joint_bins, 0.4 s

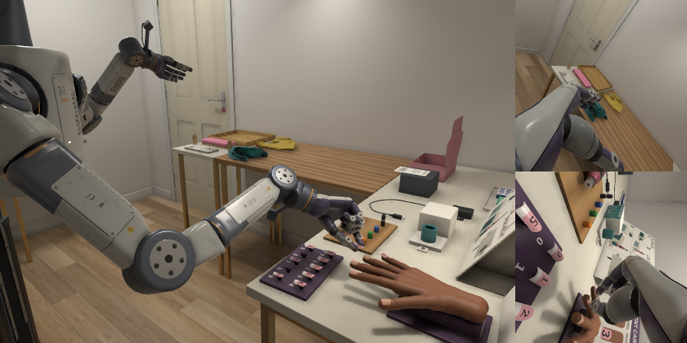R joints 38 12 -39 78 -19 -67 -3, 712 -199 82, 34 -71 -62, 91 42 2, 2, tips 15 35 124, 16 59 125, 6 44 73, -10 40 65, -21 39 58. L joints -19 67 59 137 32 -96 129, 419 543 464, 94 10 -34, 12 -99 6, 96, tips 15 12 123, 21 -106 124, 4 -106 125, -13 -107 122, -28 -104 102. Torso joints 700. Base. Camera 318 -798 467, 25 92 -29, 96 -27 -2

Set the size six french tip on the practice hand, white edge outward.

129 130 130 122 128 135 129 0 128 128 128 128 128 128 128 128 128 128 128 128 128 128 128 128 128 128 128 128 128 128 255 128 128 128 128 128 128 128 128 128 128 128 128 128 128 128 128 128 128 128
